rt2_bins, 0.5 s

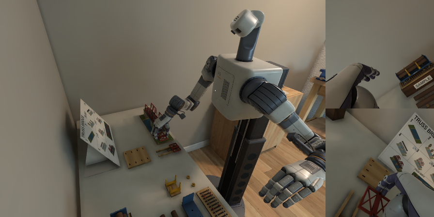R 430 -64 113, 0 0 -100, 97 24 0, 50, tips 15 13 124, 24 78 125, 7 77 126, -10 41 58, -21 39 53. L 208 499 328, 56 14 -82, -79 -21 -58, 96, tips 15 12 123, 21 -106 124, 4 -106 125, -13 -107 122, -28 -104 102. Base. Camera 568 729 778, -16 -85 -51, -98 18 1

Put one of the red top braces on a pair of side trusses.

0 134 50 174 127 128 127 161 128 128 128 128 128 128 128 128 128 128 129 127 128 129 127 128 128 128 128 128 128 0 128 128 128 128 128 128 128 128 128 128 128 128 128 128 128 128 128 128
